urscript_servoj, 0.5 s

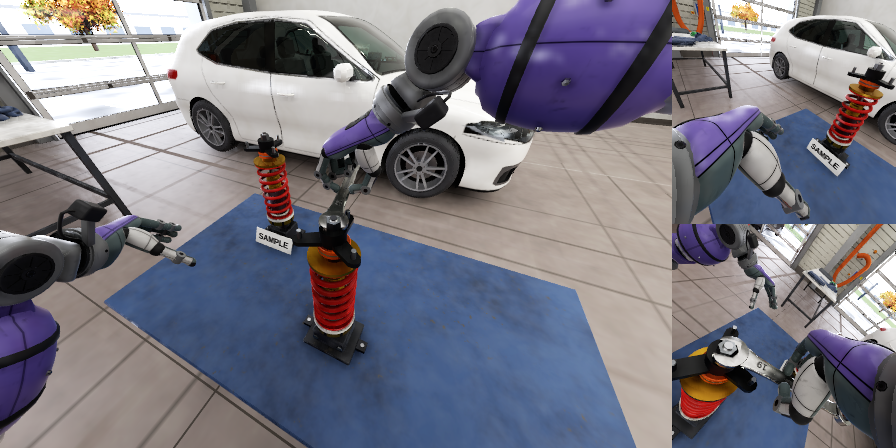R joints 142 23 -101 88 123 -53 -25, 519 60 1052, 4 0 -100, 13 99 1, 6, tips 17 33 105, 18 63 110, 6 45 63, -10 43 56. L joints 19 35 36 138 39 -86 69, 437 373 950, 50 -40 -77, -62 -78 1, 96, tips 15 12 123, 21 -105 124, 4 -106 126, -12 -107 122. Torso joints 378. Base. Camera 186 16 1266, 75 14 -65, 18 -98 0
servoj([2.4742, 0.4074, -1.7649, 1.5357, 2.1421, -0.9246, -0.4358]) # right
rq_move(239) # right
set_thumb([0.017, 0.033, 0.105]) # right
set_index([0.018, 0.063, 0.110]) # right
set_middle([0.006, 0.045, 0.063]) # right
set_ring([-0.010, 0.043, 0.056]) # right
servoj([0.3384, 0.6175, 0.6301, 2.4151, 0.6862, -1.5030, 1.1976]) # left
rq_move(0) # left
set_thumb([0.015, 0.012, 0.123]) # left
set_index([0.021, -0.105, 0.124]) # left
set_middle([0.004, -0.106, 0.126]) # left
set_ring([-0.012, -0.107, 0.122]) # left
set_torso([0.378])
set_base([0.000, 0.000, 0.0000])

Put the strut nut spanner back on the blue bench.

servoj([2.5000, 0.4368, -1.7922, 1.5849, 2.1063, -0.8882, -0.3503]) # right
rq_move(255) # right
set_thumb([0.018, 0.041, 0.102]) # right
set_index([0.021, 0.047, 0.100]) # right
servoj([0.3388, 0.6178, 0.6289, 2.4178, 0.6847, -1.5048, 1.1995]) # left
set_thumb([0.015, 0.013, 0.123]) # left
set_index([0.022, -0.106, 0.124]) # left
set_middle([0.004, -0.107, 0.126]) # left
set_base([0.000, 0.000, -0.0002])
